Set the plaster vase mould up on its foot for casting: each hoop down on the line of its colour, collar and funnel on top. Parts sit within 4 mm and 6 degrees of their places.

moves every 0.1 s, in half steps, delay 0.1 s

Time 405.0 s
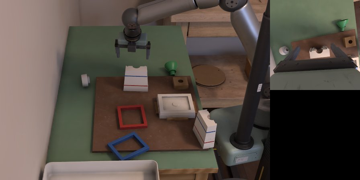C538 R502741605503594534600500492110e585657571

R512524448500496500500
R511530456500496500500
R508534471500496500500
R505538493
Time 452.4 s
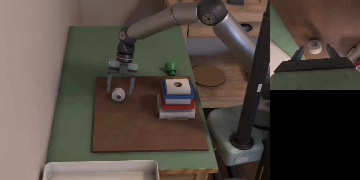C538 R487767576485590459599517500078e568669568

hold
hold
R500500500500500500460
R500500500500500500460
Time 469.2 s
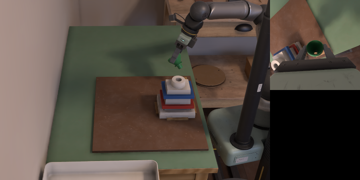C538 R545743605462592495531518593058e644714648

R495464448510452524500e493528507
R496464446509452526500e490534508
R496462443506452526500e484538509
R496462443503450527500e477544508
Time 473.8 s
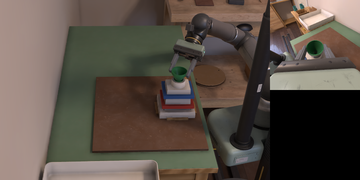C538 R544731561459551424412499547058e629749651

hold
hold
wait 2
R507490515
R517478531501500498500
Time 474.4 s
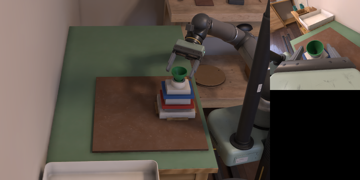C538 R544731561459551424412499547082e629749651

R527466546511500495500
R529458552524500487500
R527456548538500478500
R521458539548500473500e485358490
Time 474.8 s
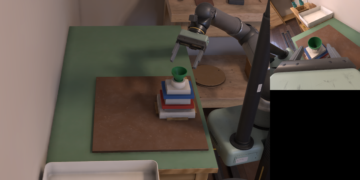C538 R549724570462559429412499547082e634740652

R517462529548500473500
R514470522542500475500
R509478516530500482500
R505486511520500489500
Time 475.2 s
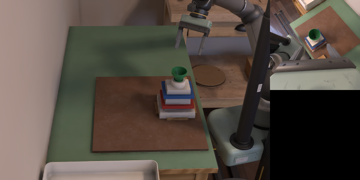C538 R553715577476586455412500547082e631712648

R503494507511500495500
hold
hold
hold
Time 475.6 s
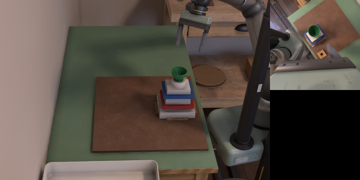C538 R554713579480591463412500547082e630705646

hold
hold
hold
hold
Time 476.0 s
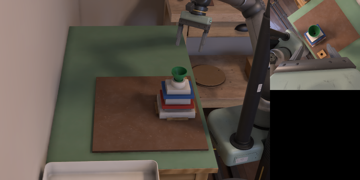C538 R554714579480591463412500547082e630705646

hold
hold
hold
hold
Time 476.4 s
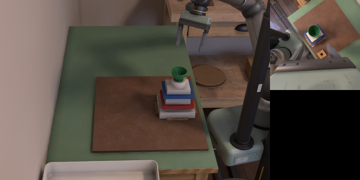C538 R554714579480591463412500547082e630705646

done
